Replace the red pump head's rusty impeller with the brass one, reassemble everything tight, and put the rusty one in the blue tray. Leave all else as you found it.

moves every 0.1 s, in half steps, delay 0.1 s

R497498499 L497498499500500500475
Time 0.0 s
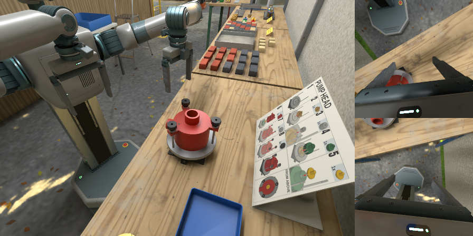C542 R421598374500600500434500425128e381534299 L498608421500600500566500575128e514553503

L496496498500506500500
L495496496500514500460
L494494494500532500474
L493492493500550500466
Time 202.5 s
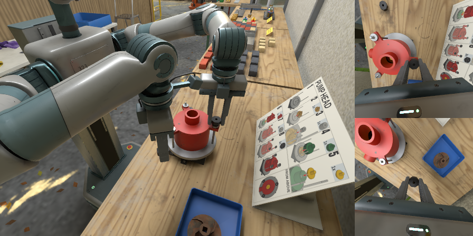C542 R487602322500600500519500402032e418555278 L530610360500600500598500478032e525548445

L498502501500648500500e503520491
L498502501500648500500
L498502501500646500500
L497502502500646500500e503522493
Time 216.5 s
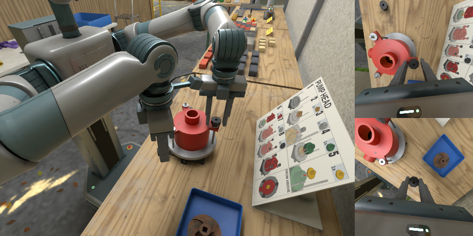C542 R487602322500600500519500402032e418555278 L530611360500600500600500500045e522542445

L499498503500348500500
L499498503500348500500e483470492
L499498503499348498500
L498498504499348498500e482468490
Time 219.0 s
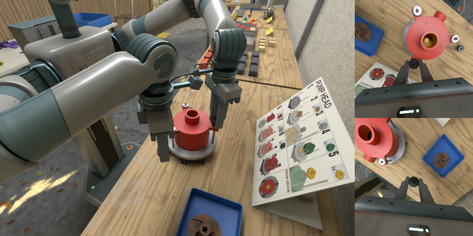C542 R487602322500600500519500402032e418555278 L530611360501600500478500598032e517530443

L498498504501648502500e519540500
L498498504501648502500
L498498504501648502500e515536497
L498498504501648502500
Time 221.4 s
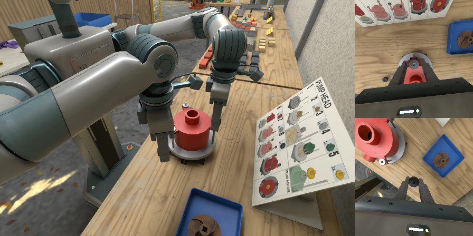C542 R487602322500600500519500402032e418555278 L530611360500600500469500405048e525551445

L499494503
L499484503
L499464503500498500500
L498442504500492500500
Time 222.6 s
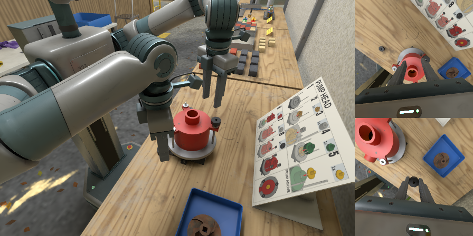C542 R487602323500600500519500402032e418555278 L526597374501600500559499419051e522532457

R507502555 L478544573499364503500e499478565
R510502577 L478548573501364502500e498480559
R510504593 L477550572500362500500e494480554
R512504604 L479552571500362500500e492480550
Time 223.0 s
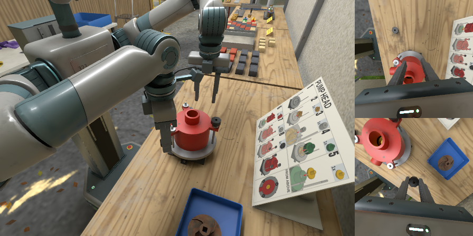C542 R489603332500600500519500402032e422554281 L522604386500600500599500485051e521527470

R514504606 L481552570500362500500e490480547
R510504596 L480554568501360502500e488478541
R510504582 L478556569501358502500e486478538
R506502561 L477558567500356500500e486476533
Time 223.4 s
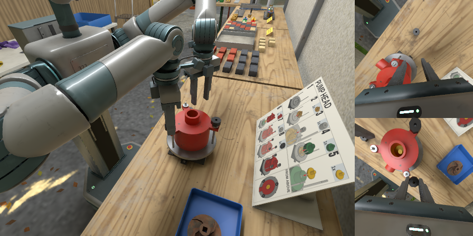C542 R491604349500600500519500402032e433552288 L519614397500600500578500562051e519523478

R503500538 L479560566500354500500e482474528
R500498522 L479562566500354500500e483476521
L480562565500356500500e483476514
L479560564500360500500e483476506
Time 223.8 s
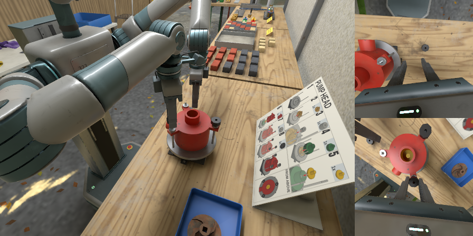C542 R492604356500600500519500402032e438551292 L516625409500600500505500600051e516518484

L481558560500366500500
L481554555500382500500e501504513
L483550551500404500500e523536532
L487540542500436500500e531552540
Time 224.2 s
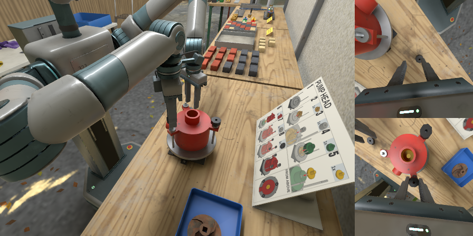C542 R492604356500600500519500402032e438551292 L513635418500600500436500577051e513515485

L489530531500464500500e526546533
L493518519500484500500e516530518
R497498499
hold
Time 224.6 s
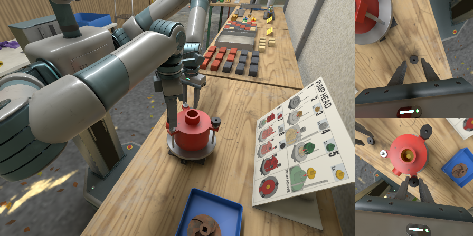C542 R492604356500600500519500402032e438551292 L511640424500600500420500560051e517522492

hold
hold
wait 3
R496498498 L498498497
hold
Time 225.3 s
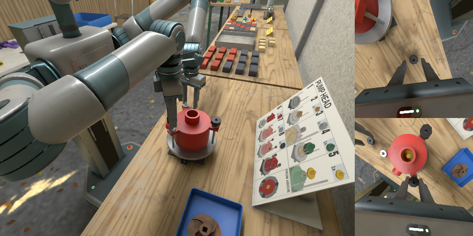C542 R492604356500600500519500402032e438551292 L511640424500600500420500560051e518522492

R496500498
hold
hold
hold
R498502501 L497506499e509514499
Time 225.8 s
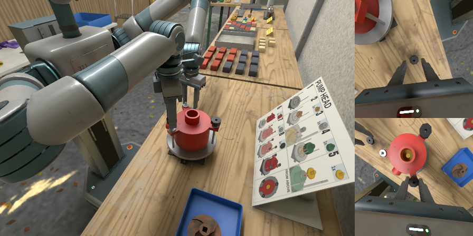C542 R492605355500600500519500402032e438551292 L511640423500600500420500560051e518522491

R498506501 L497516499e516528499
R498512501 L497532499e527548501
R498514501 L497542502e533560503
R498514501 L498540501e531560504
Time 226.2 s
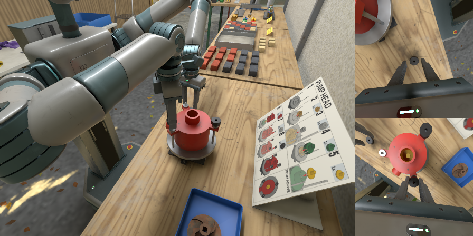C542 R492606355500600500519500402032e438552292 L511642423500600500420500560051e520526492

R498512501 L498532501e524550504
L498518501e514532500
Le508518502
hold
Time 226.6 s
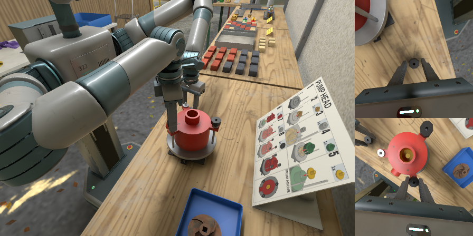C542 R492608355500600500519500402032e438553291 L511649423500600500420500560051e524534492

hold
hold
L497498499500500500460
L497498499500500500460
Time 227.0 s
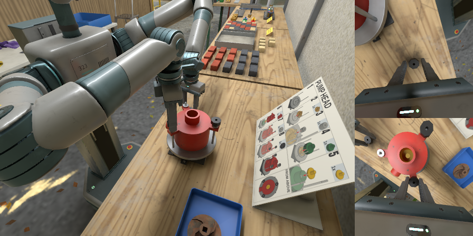C542 R492608355500600500519500402032e438553291 L511649423500600500420500560051e524534493

L497498499500500500460
L498498501500500500490
L498498501500500500490
L498498501500500500490
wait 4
R497502499 L497488499
R497506499 L497474499e500506514
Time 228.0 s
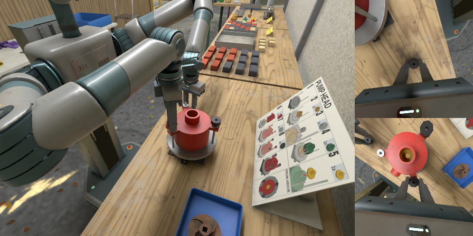C542 R492608355500600500519500402032e438553291 L511649423500600500420500560032e524534493

R496510500 L498450497e497504525
R496510500500508500500 L497426495
R498506501500548500500 L498396489500498500500
R498502501500592500500 L495374484
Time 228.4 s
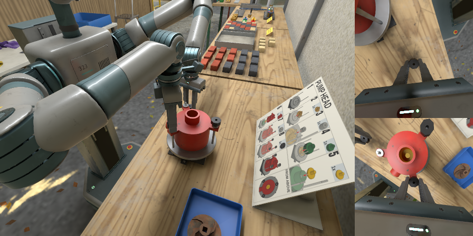C542 R492610355500600500518500402032e438554291 L511642423500600500420500560032e523534496

R498502501500626500500e495476503 L495360482
R498502501500640500500 L495358482500498500500
R498502501500646500500 L496370483
R498502501500646500500e492470505 L496390486e468452499
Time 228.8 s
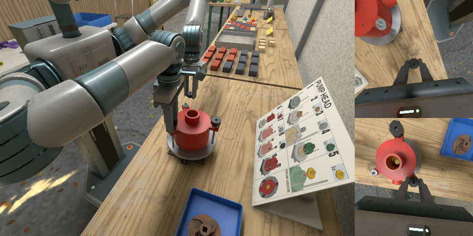C542 R492610355500600500458500409032e437550291 L511620420500600500420500559032e517524500

R498502501500646500500 L495416489
R498502501500646500500 L496442491
R498502501500648500500e493470507 L497466495
R498502501500650500500 L497484499
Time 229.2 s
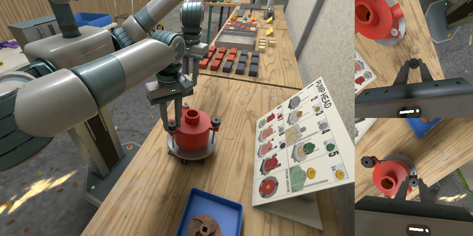C542 R492610355500600500404500471032e435545292 L510604418500600500419500559032e512517501

R498502501500652500500e490462511
R498502501500652500500
R498502501500654500500
R498502501500654500500e491458515
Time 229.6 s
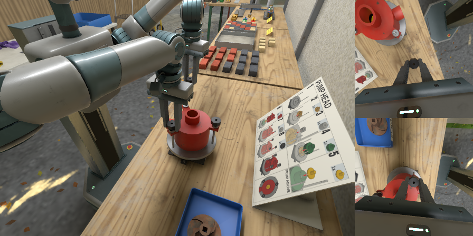C542 R492610355500600500417500555032e433539294 L510602417500600500419500559032e512516501

R498502501500654500500
R498502501500652500500
R498502501500652500500e493456522
R498502501500652500500
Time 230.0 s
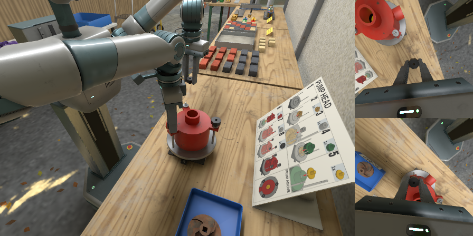C542 R492610355500600500491500600032e432531296 L510602417500600500419500559032e512516501

R498502501500654500500
R498500501500654500500
R498500501500654500500e491450534
R498500501500652500500
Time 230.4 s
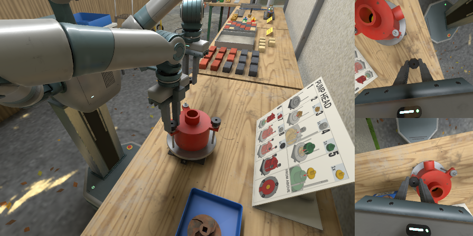C542 R492610355500600500572500570032e430523300 L510602417500600500419500559032e512516501

R498500501500622500500
R498500501500574500513
R498500501500508500500
R498500501500450500500
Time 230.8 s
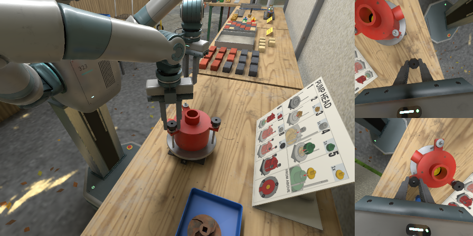C542 R492610355500600500600500504035e428516306 L510602418500600500419500559032e512517501

R497498499500404500500
R497498499500374500500e511544469
R497498499502358499500
R497498499500352500500
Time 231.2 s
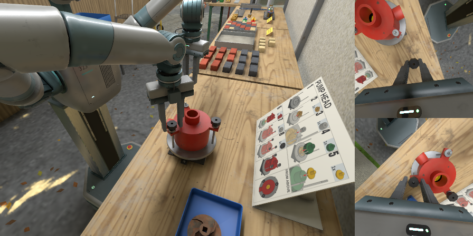C542 R492610355500600500589500545045e429521302 L510602417500600500419500559032e512517501

R496500500500350500500
R497498499500348500500e514550477
R497498499500348500500
R498498501500348500500
